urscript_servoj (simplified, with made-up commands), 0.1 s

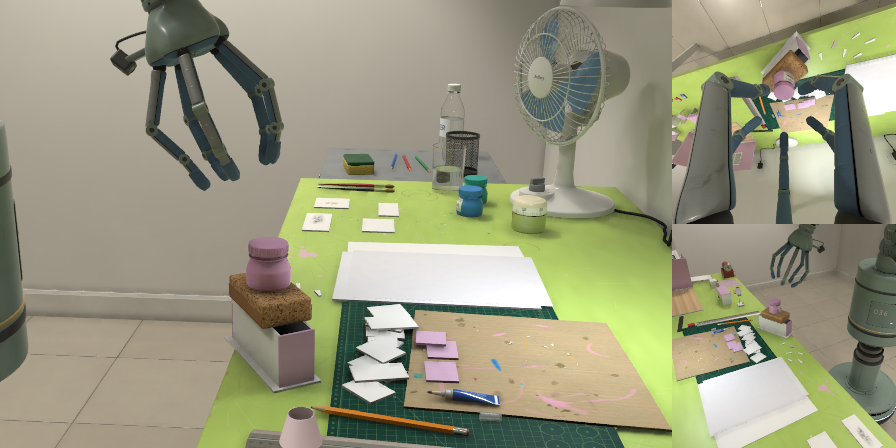R joints 62 4 -1 31 6 7 -41, 262 -420 239, 20 -36 -91, 87 -36 33, 74, tips 0 -43 192, 41 -13 191, 25 35 192, -25 35 191, -41 -13 192. Torso joints 113. Camera -274 -1178 455, 64 71 -29, 74 -67 2
servoj([1.0736, 0.0696, -0.0257, 0.5329, 0.1126, 0.1266, -0.7085])
rq_move(152)
set_thumb([0.000, -0.043, 0.192])
set_index([0.041, -0.013, 0.191])
set_middle([0.025, 0.035, 0.192])
set_ring([-0.025, 0.035, 0.191])
set_little([-0.041, -0.013, 0.192])
set_torso([0.113])

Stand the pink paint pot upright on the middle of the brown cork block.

halt
